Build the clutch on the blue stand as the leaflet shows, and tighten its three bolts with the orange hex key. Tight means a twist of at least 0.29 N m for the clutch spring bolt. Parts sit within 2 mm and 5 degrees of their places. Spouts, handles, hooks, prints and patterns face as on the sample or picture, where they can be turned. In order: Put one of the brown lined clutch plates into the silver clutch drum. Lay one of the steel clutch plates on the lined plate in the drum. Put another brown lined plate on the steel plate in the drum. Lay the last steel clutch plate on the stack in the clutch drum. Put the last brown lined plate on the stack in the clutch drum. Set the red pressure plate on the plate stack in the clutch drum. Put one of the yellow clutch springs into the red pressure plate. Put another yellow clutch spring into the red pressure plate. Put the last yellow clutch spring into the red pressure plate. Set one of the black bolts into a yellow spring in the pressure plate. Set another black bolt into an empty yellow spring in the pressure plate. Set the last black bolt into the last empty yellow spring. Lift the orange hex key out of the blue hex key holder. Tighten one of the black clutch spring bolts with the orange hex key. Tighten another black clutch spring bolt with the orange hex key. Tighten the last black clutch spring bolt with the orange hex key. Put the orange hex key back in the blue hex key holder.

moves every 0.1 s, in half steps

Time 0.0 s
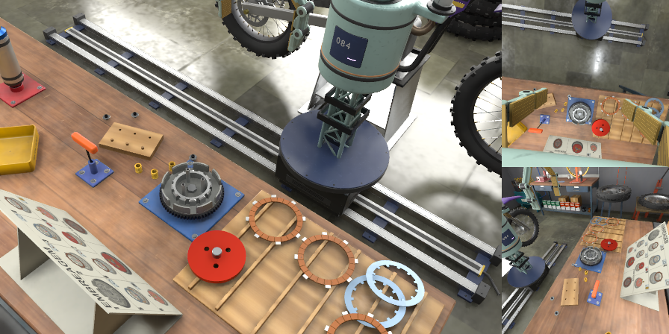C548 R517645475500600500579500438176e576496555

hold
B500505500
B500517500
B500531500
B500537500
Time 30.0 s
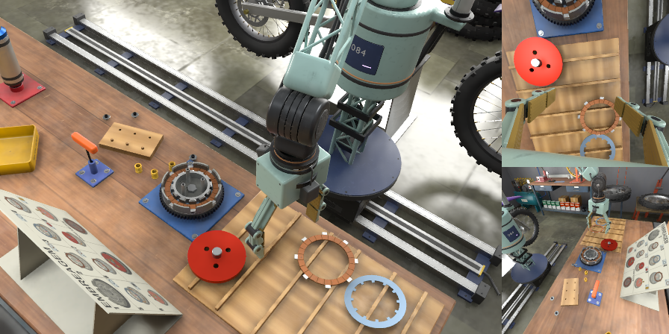C548 R539720394505600497580497559147e570557478

R599508434496514495500
R598508436496514495500
R598508436496512495500
R598510436496512495500
R598508433495512494500
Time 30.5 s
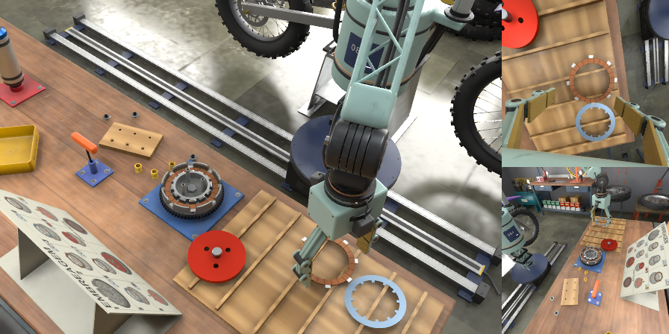C548 R565722377508600495587495549147e584562468

R598510436495514494500
R592516437496514495500
R574518451496510495500
R551514466495508496500
R523510482
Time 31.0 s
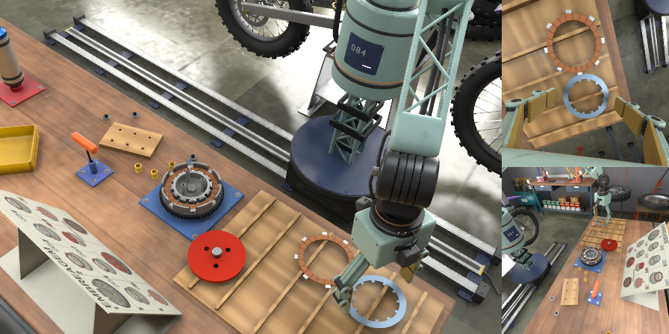C548 R584726365510599493591494541147e596569461

R508502493
hold
hold
hold
hold
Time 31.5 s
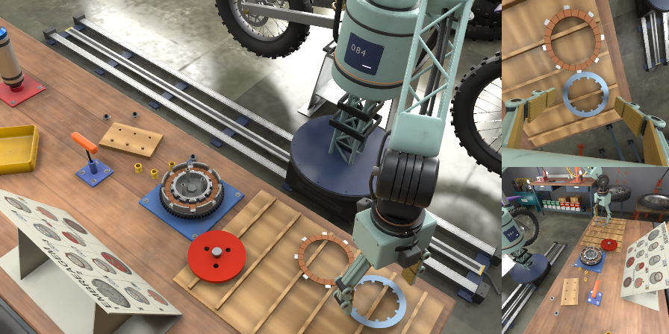C548 R584726364511599492591494541147e596569461

R500514500496500495500
R503528500493498492500
R503538500
R504532498
R502520497
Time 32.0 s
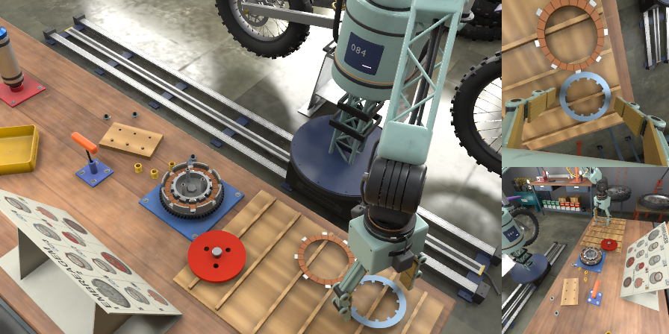C548 R585733364514598489590492542147e594572460

hold
hold
R499498502500502500477
hold
R500500500500500500500
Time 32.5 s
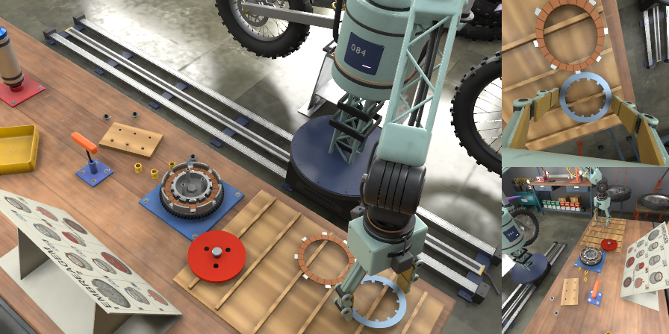C548 R585733364514598489591492541129e594572460

hold
hold
hold
R500502500500500500494
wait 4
R499482502
R494460505
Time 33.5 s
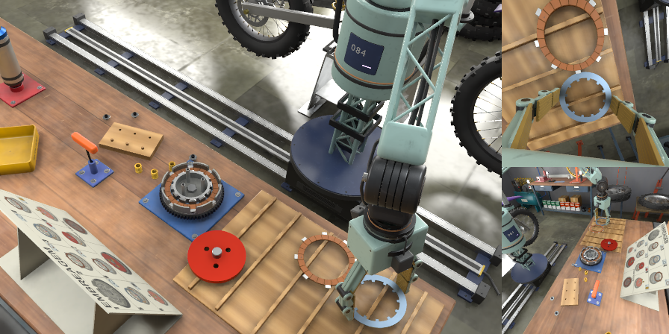C548 R584731364514598489591492541128e594572460

R466444522
R437446540503500502500
R414462555
R406476562505500504500
R401488566506500505500
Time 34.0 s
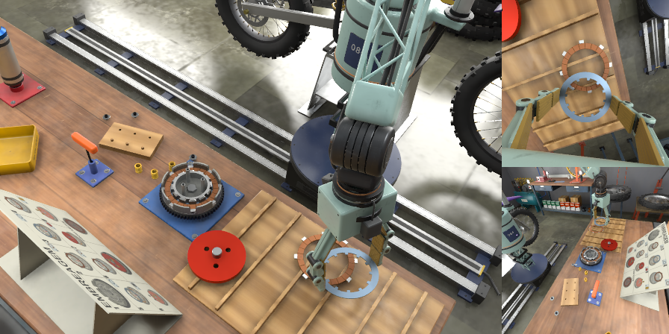C548 R566721376512599489591493541128e586561469

R401488566
R404486565506502505500
R404488565506502505500
R402488564505500506500
R401488566505500506500
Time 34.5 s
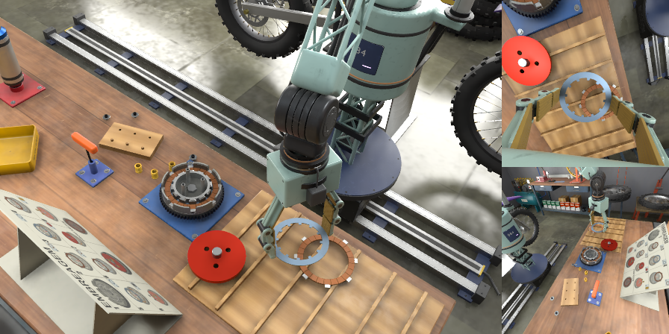C548 R541718393509599492591495540128e572555478

R402486564505500506500
R402486564506500505500
R402488567506502505500
R401488566505502506500
R402488564505500506500
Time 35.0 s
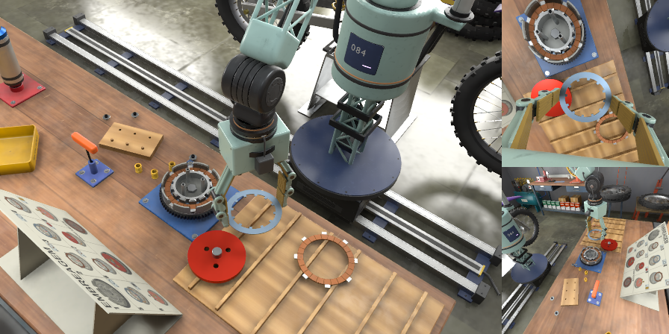C548 R516715410506600495592497540128e559551487

R403486562505500506500
R402486564505500506500
R402488564505502506500
R402494564505502506500
R406502562
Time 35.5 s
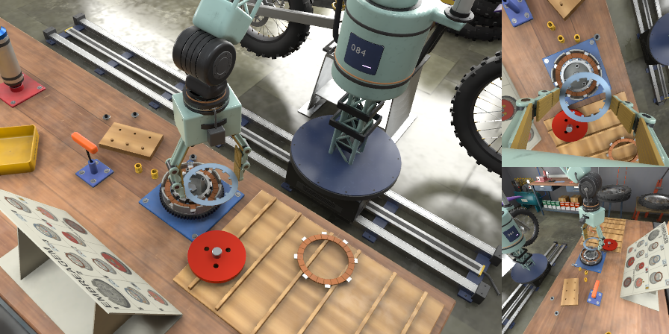C548 R491712426502600498592498539128e546550497

R424508551504500505500
R448512533504500505500
R476510515
R492504504
hold
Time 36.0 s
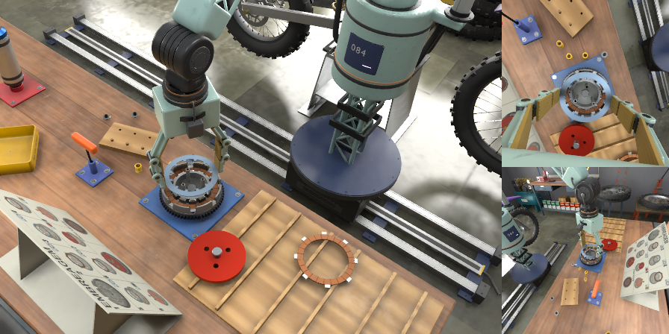C548 R482714433500600500592500539128e540553500

hold
R501516498
R500530500
R500538500
R500530500
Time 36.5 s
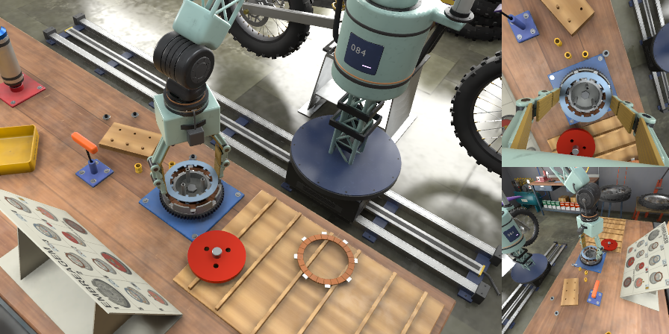C548 R482720433500600500592500539128e539556499

R500516500
hold
hold
hold
R500500500500502500515
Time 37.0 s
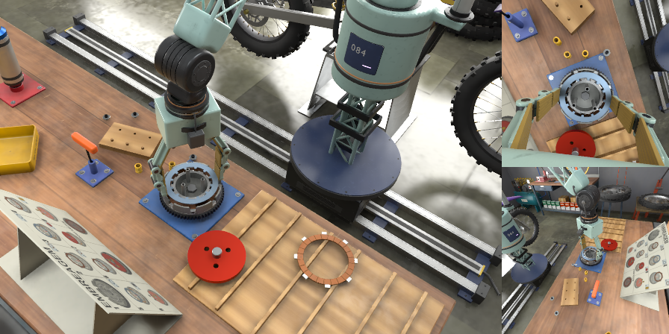C548 R482721433500600500592500539128e539557498

hold
R500500500500500500500
hold
hold
hold
R500482500
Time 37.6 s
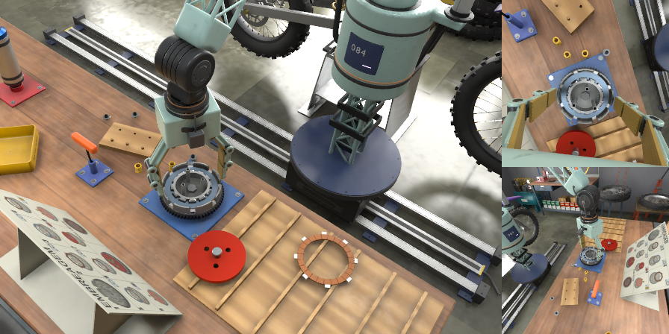C548 R482721433500600500592500538144e539557498

R504462498500502500517
R521446488500508500500
R541452476500518500500
R564476465503528500500
R578500456503534500500
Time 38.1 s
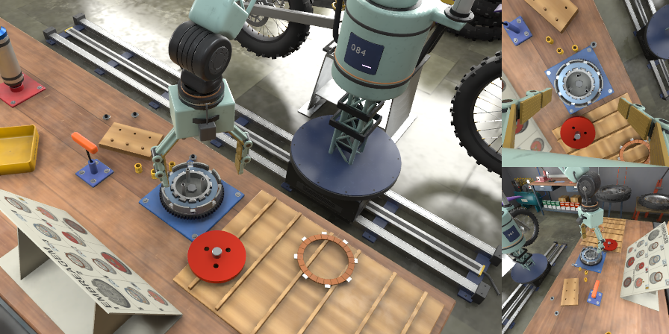C548 R491711427500600500597500524161e545550498

R586518452501538498500
R588518453500538500500
R588514453498538499500
R586516452498536499500
R586518452500536497500
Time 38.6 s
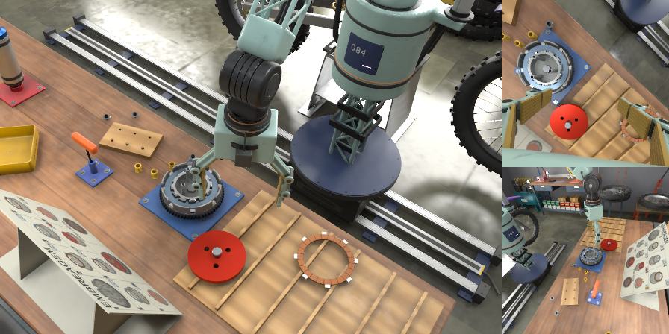C548 R513716415499600500599501490161e558550489

R586516452500538497500
R586514452498538499500
R585516454498538499500
R588516453498536499500
R586516452498536499500
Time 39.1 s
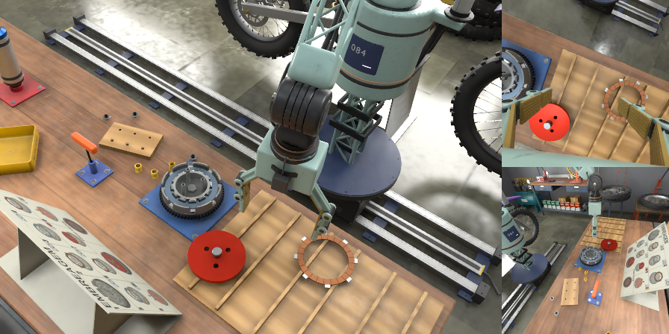C548 R536720403499600500590501457161e571553480

R586516452498538499500
R585516454500538497500
R582520454500536497500
R578522456498534499500
R564522465498526499500
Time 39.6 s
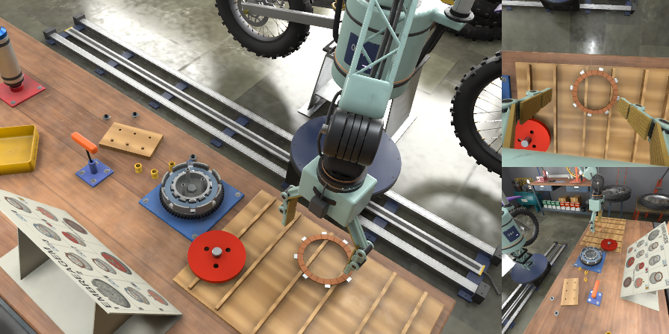C548 R557725391499600501571501430161e584558471

R545520476498518499500
R522512487497510498500
hold
hold
hold
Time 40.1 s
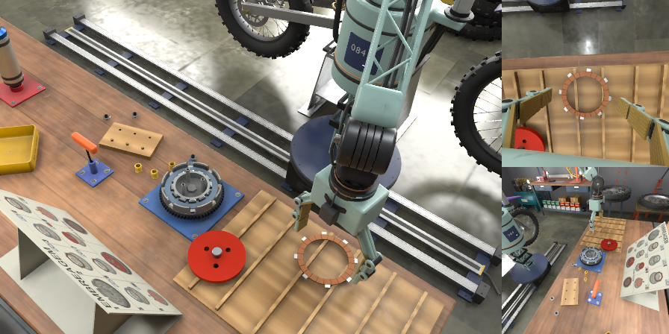C548 R561727389500600500566500425161e587560469

R500516500
R499530502
R499538502
R499532502
R500520500
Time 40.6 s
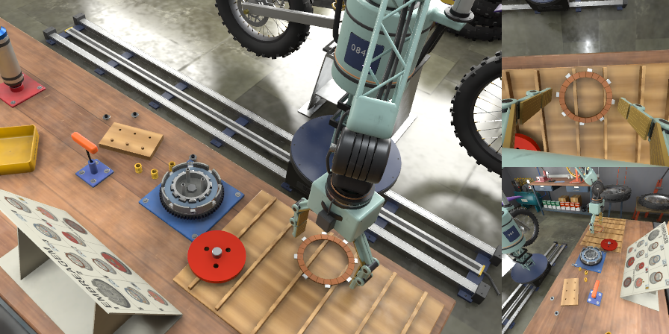C548 R561734389500600500566500425161e586564467

hold
hold
R500498500500500500483
hold
hold
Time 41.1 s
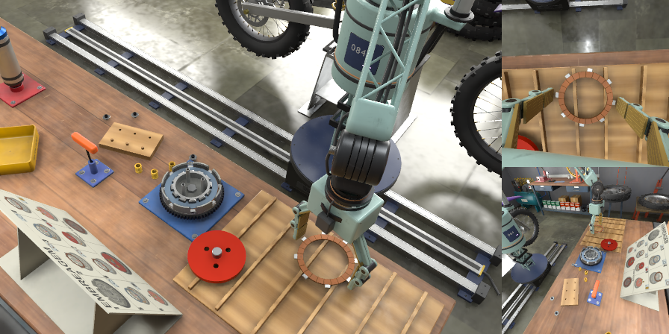C548 R561734389500600500566500425148e586564467

hold
hold
hold
R500480500
R496460502
R475438514500498500500
